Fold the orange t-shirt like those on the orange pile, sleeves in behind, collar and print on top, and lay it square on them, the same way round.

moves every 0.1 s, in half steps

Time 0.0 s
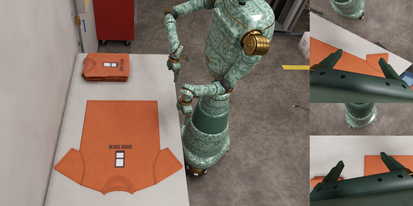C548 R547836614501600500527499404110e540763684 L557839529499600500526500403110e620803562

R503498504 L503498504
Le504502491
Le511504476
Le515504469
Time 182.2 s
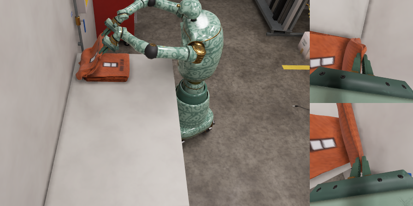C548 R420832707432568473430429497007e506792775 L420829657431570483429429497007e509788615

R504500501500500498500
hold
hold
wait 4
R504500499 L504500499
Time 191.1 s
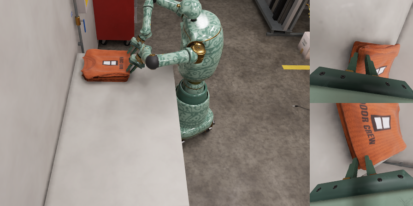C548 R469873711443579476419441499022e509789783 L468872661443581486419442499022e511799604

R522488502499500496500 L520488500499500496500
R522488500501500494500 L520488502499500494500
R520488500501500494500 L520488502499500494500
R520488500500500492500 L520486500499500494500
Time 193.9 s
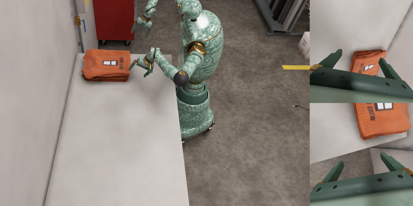C548 R486846738467593483406466496110e534773809 L485844627446584508416447497110e552795563

R510486553505502493500e533520537 L500486439512506502500
R512486555505502493500 L498486438512506502500
R511490557505502493500 L496488438509506504500
R509492559505502493500e533524531 L496490438509506504500
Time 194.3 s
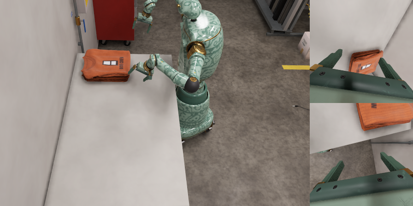C548 R488843750471595486405471496110e542777817 L485842613445582517417445497110e568800557

R508494554505502493500e529526528 L495494442507504504500
R507496546505502495500 L496494450507504504500
R507498536505502497500 L495496462506504503500
R505498525503502496500 L497498473504502503500
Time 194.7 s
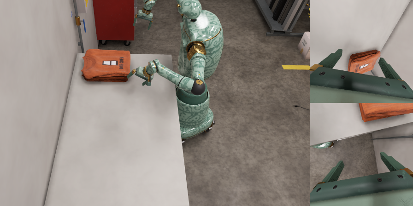C548 R490843759474596489404474496110e547781822 L484841604444580523418443497110e577804556

R503500515 L499500485
hold
R500500502502500500500
R500500500
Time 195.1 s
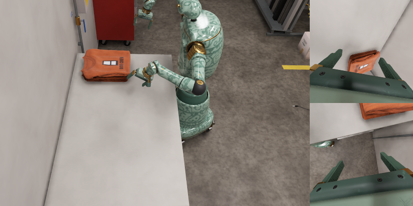C548 R490843760475596490403475496110e548782822 L483841602444579523418443497110e578804556

hold
L500498500
L492500500498504502500
L484502501495506503500
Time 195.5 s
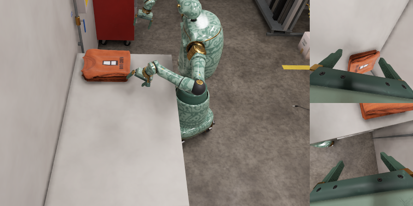C548 R490843760475596490403474496110e548781822 L482841602444579524418442499110e578804556

L475504503491508506500
L469504502488510508500
L460506504486514509500
L455508503484516511500
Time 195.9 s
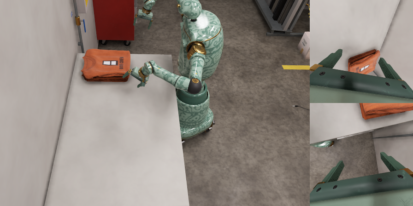C548 R490843760475596490403474496110e548781822 L475842603441578521422438511110e572802557

L448508504481518513500
L444510505479520514500
L440510506477522516500e451486513
L438512506474524517500
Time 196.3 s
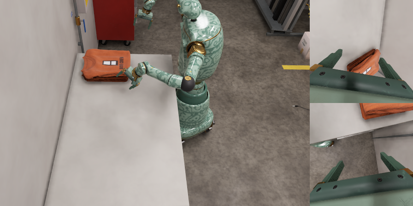C548 R490843760475596490403474496110e548781822 L462845604437575518432435533110e562800559

L438512506474524517500
L440514506476522518500
L440514506476522518500
L440514506474524517500
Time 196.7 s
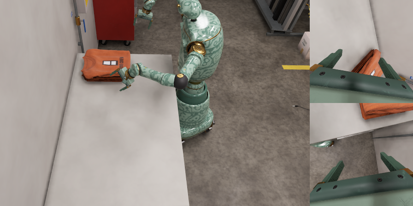C548 R490843760475596490403474496110e548781822 L451847605432571516445435553110e552800563

L442514507474524517500
L444516507476524518500
L446516508476524518500
L447516508474522517500e460504525
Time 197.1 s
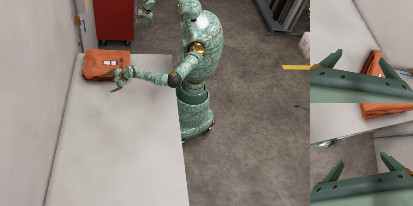C548 R490843760475596490403474496110e548781822 L437852607426565516466443574110e543801567

Re499510504 L447516508474522517500
L448516506476520518500
L448520504478516516500
L446520504480514517500
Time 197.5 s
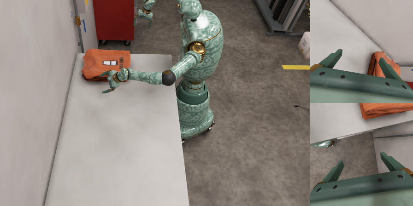C548 R490843760475596490403474496110e548783823 L425856609421559516483454587110e534803573

L446524504481512515500
L449526502479512514500
L447526502478512516500
L449528500478512516500
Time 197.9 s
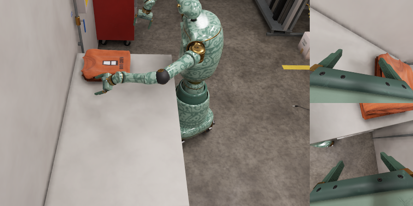C548 R490843760475596490403474496110e548783823 L414861609416553515495467594110e526808580

L449528502480510517500
L451526503480510517500
L455526503480512517500
L460524506478512516500
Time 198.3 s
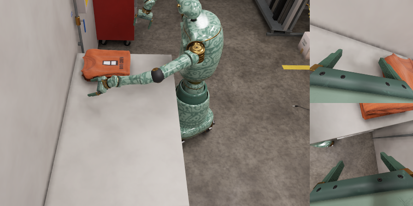C548 R490843760475596490403474496110e548783823 L404867610412546515507481598110e519814590

L466524510478512516500
L469522510480512517500
L475518511483510513500
L481514515486508511500
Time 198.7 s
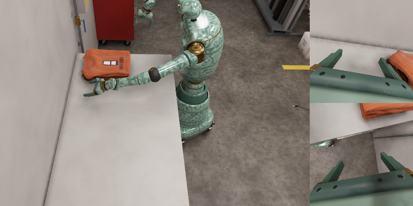C548 R490843760475596490403475496110e548783823 L398872613409539516516496599110e515822600

L487510516490504508500
L491510517
L493506517
L493504515
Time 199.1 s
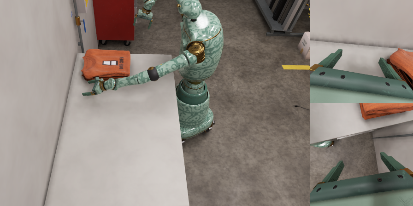C548 R490843760475596490403475496110e548783823 L396874616409537516517500598110e514826606

L495502513
L498502510
hold
hold
hold
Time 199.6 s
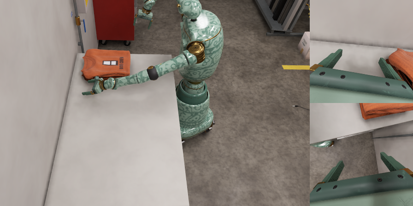C548 R490843760475596490403475496110e548783823 L395875618409537516517500599110e513827609

L500498502
L499498504
L500498508
L500498510
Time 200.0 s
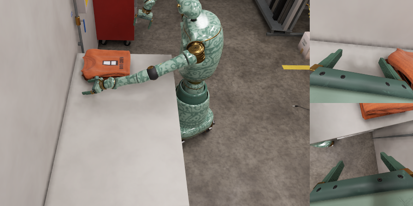C548 R490843760475596490403475496110e548783823 L395875619409537516517500599110e513827609

L500498510
L500498512
L500498512
L500498512
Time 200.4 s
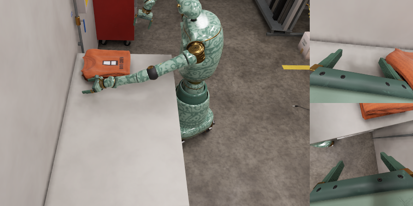C548 R490843760475596490403475496110e548783823 L395874622409537516517500599110e512828610

L500498512
L500500512
L500498512
L500498512
